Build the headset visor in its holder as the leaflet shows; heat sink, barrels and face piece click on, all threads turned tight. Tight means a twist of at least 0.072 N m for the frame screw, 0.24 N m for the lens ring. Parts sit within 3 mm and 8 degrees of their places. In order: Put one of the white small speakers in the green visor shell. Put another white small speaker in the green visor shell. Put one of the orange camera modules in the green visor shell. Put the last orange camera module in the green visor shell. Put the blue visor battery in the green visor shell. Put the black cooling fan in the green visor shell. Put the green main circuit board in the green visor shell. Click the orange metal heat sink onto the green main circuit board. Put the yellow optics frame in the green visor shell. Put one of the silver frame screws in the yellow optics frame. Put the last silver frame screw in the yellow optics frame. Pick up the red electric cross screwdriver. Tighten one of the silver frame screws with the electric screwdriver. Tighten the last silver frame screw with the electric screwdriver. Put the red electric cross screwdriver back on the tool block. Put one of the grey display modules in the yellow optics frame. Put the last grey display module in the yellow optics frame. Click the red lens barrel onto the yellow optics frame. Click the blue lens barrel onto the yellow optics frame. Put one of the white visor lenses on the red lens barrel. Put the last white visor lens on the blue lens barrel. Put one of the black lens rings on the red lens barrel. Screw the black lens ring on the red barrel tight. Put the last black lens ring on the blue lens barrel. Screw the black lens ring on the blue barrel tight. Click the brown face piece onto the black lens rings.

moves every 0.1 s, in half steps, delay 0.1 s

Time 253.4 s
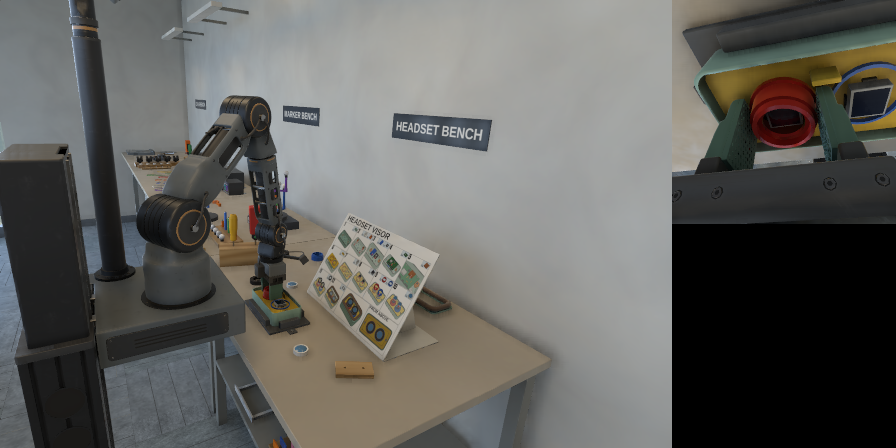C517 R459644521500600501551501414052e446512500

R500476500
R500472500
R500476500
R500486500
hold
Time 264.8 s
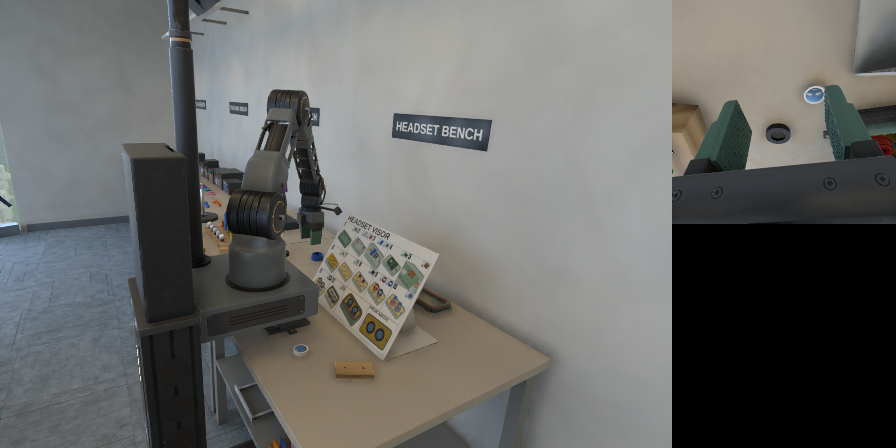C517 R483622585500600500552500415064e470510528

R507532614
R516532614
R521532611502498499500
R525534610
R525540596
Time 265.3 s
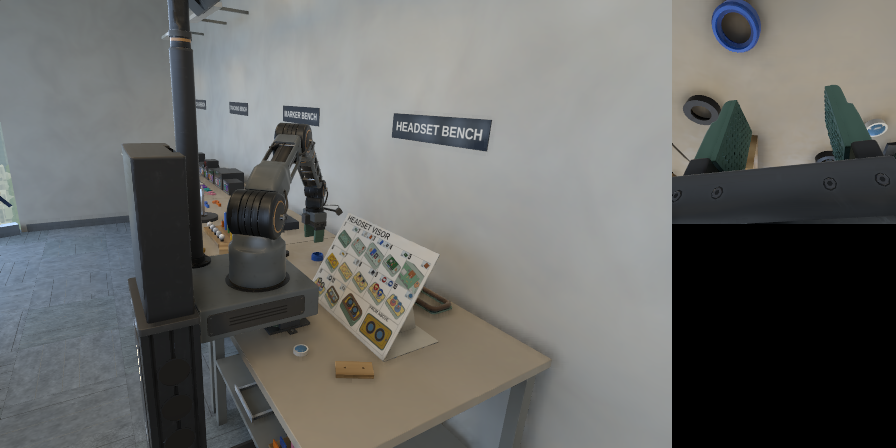C517 R487631616500600500553500415064e472535546

R522546576
R513548542
R506544513
R503526501
hold
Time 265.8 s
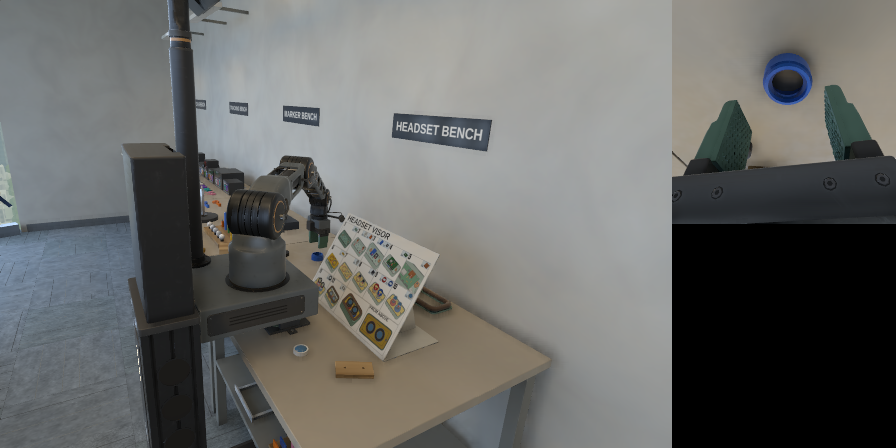C517 R490642626500600500553501415064e474554551

R503500501
hold
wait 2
R498518496
R497536495
R497544495
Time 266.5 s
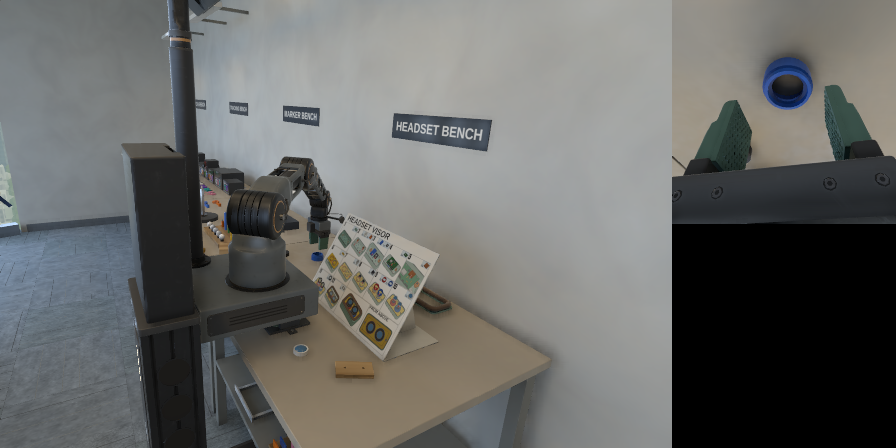C517 R490643626500600501553501415064e474555551

R499540498
R502534499
R502530499
R500518500
hold
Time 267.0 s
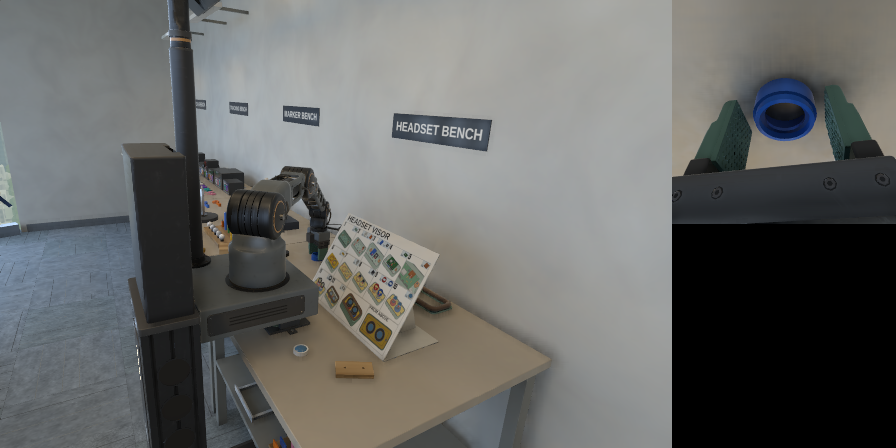C517 R490654625500600501553501415064e474563552

hold
hold
R500498500500500500460
R500500500500500500460
R499500498500500500460
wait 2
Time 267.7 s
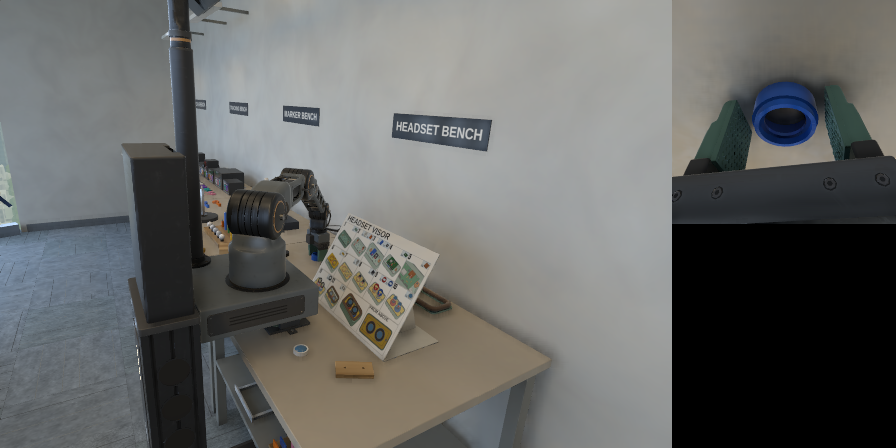C517 R489654625500600501553501415064e474563552

R502500499500500500460
R502500499500500500490
R500500500500500500490
R500500500500500500490
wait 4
R500476500
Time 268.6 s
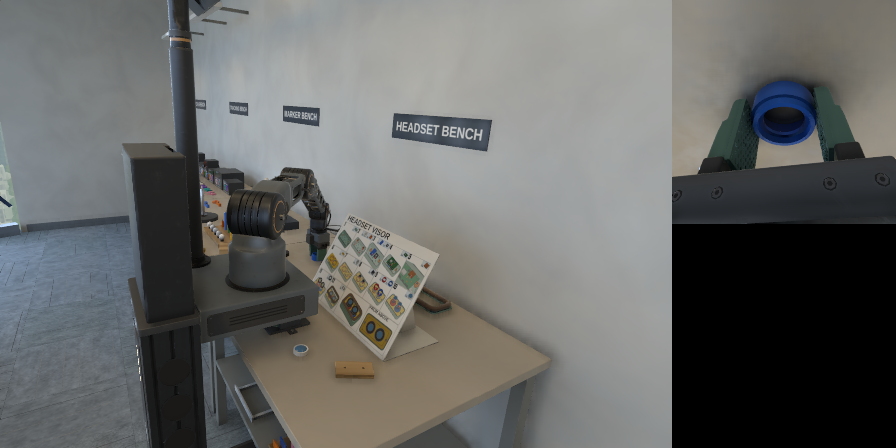C517 R490654625500600501553501415049e474563552

R500448500
R500420500
R500404500
R500398500
R499398498498500501500
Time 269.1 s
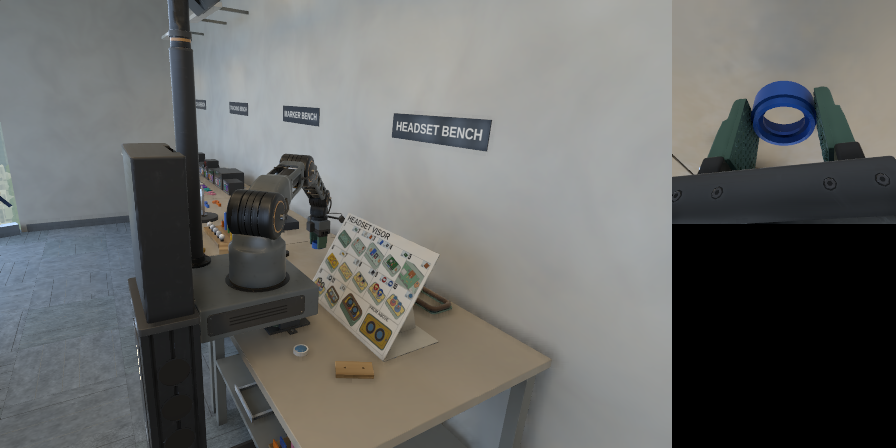C517 R490635626500600501553501415049e473547550

R499400498
R502404499
R502424499
R500448500
R500474500
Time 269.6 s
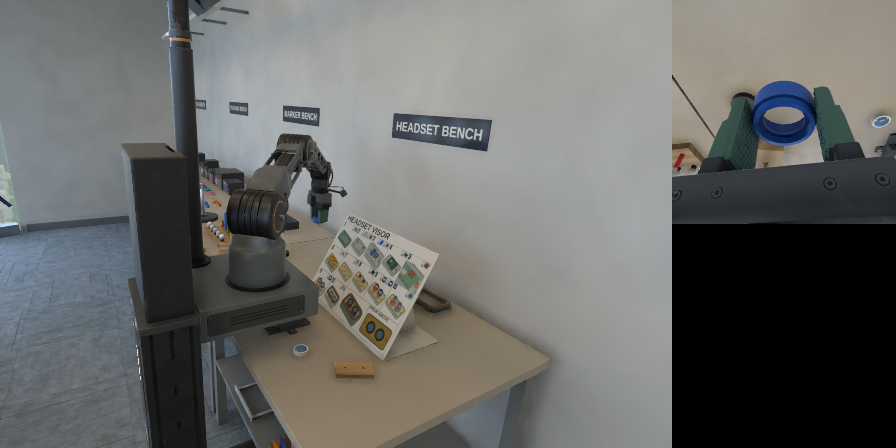C517 R490611625500600501553501415049e473535546

hold
hold
hold
B497500500
B486500500
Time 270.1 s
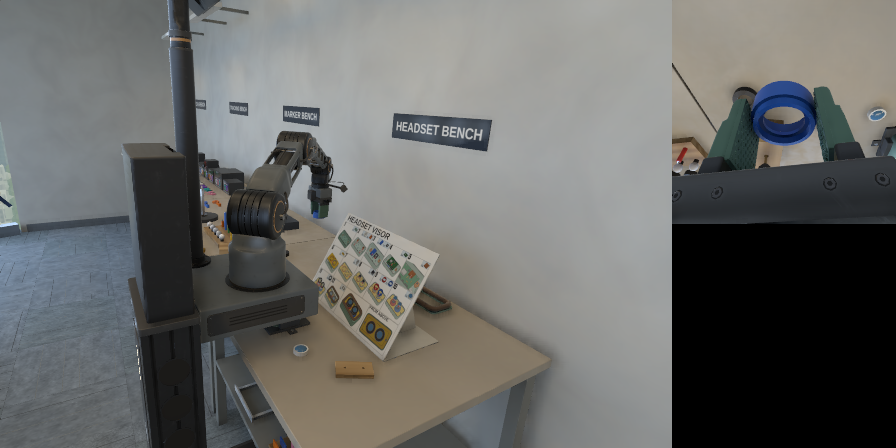C517 R490609625500600501553501415049e472535545

B472500500
B459500500
B450500500
B443500500
B442500500
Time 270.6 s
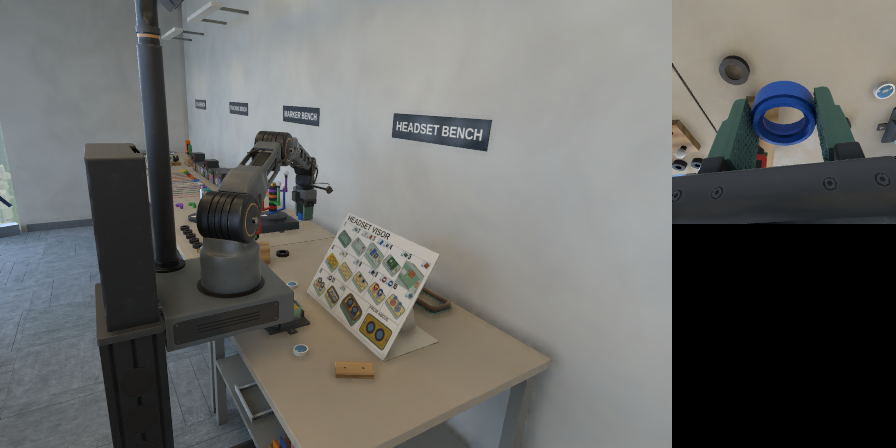C517 R470609614500600501553501415049e452535533

B444500500
B451500500
B461500500
B473500500
B487500500
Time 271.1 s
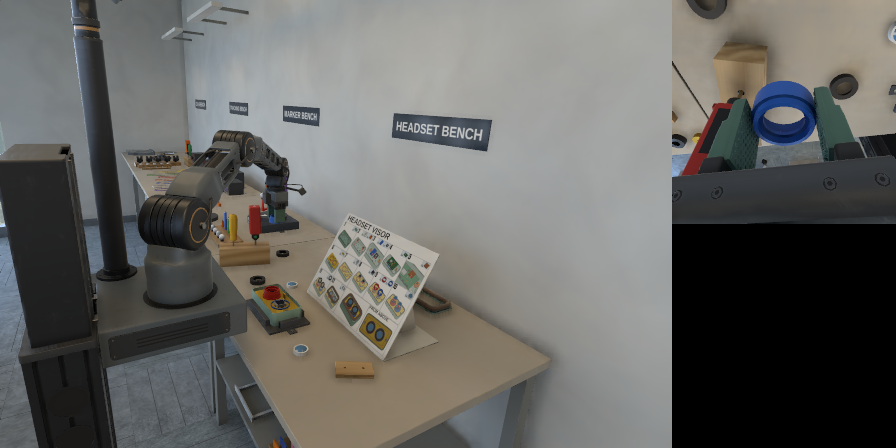C517 R448609601500600501553501416049e431535521

hold
hold
hold
hold
hold
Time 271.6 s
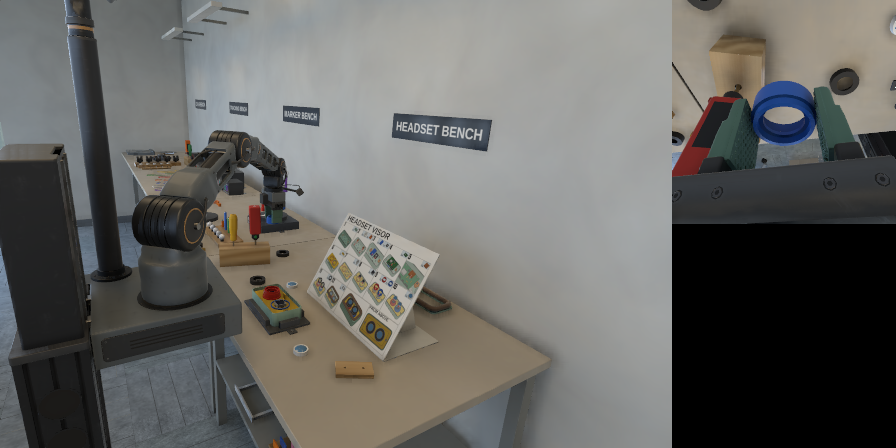C517 R448609601500600501553501415049e431535521

hold
R501476493
R505456478
R512476441
R518510406499500503500
